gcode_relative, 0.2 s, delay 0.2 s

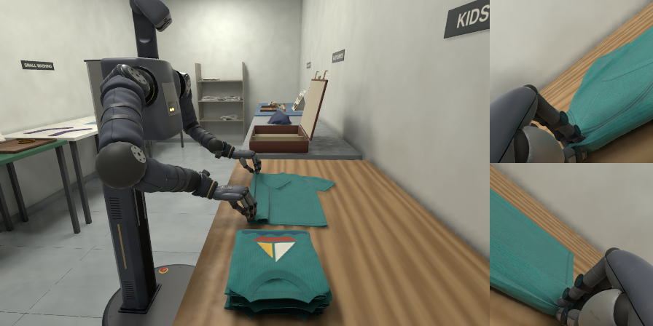R 421 -209 25, 50 0 -87, 87 1 50, 0, tips 16 39 125, 21 52 126, 2 50 125, -12 47 122, -28 49 109. L 416 207 26, 50 1 -87, -87 -1 -50, 0, tips 15 -37 125, 22 -51 126, 5 -53 126, -12 -47 122, -28 -49 109. Base. Camera 486 -1009 443, -10 95 -29, 100 9 -2

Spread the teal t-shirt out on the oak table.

G4 P0
